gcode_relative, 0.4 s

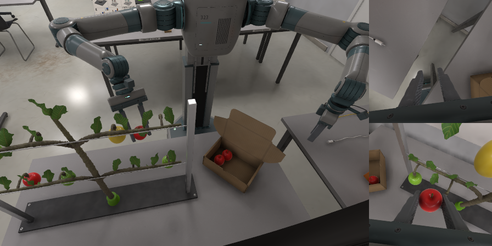R 598 -381 304, 54 21 -82, 37 -93 1, 51. L 618 367 199, 0 0 -100, 67 -74 0, 36. Camera 1071 -287 887, -66 10 -75, 14 99 1

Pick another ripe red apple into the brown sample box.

T1 G91 G1 X2.4 Y107.1 Z-36.2 A0.0 B1.0 C5.4 S45.2
T2 G91 G1 X-0.1 Y0.2 Z0.0
